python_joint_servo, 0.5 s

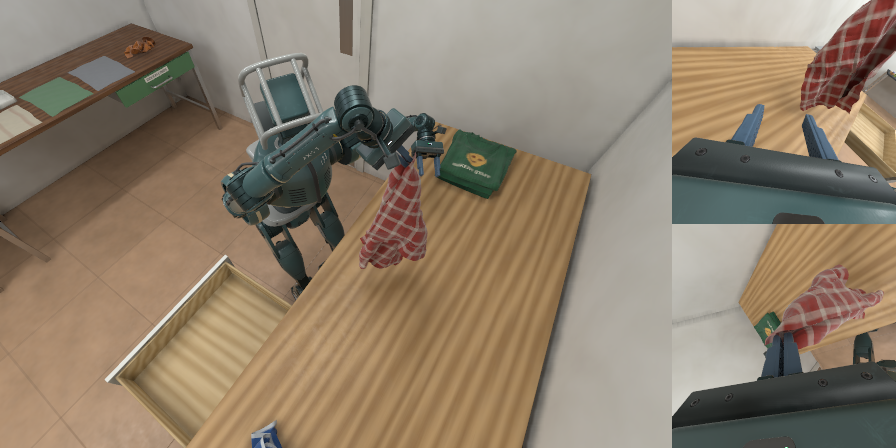R joints 139 6 -85 48 134 -90 71, 439 63 1414, 21 58 -79, -13 -78 -61, 3. L joints 141 134 -113 125 116 -70 -29, 332 390 1066, 71 -60 -37, -57 -80 19, 55. Torso joints 377. Base. Camera 740 -378 1902, -46 35 -82, 65 76 -4
right.servo_j([2.427, 0.103, -1.486, 0.829, 2.338, -1.571, 1.237])
right.gripper.move(0.003)
left.servo_j([2.468, 2.338, -1.979, 2.189, 2.030, -1.225, -0.508])
left.gripper.move(0.055)
torso.move(0.377)
base.move(0.000, 0.000, 0.000)

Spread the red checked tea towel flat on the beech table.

right.servo_j([2.527, -0.177, -1.436, 0.298, 2.363, -1.707, 1.095])
right.gripper.move(0.005)
left.servo_j([2.491, 2.393, -2.051, 2.119, 2.120, -1.166, -0.709])
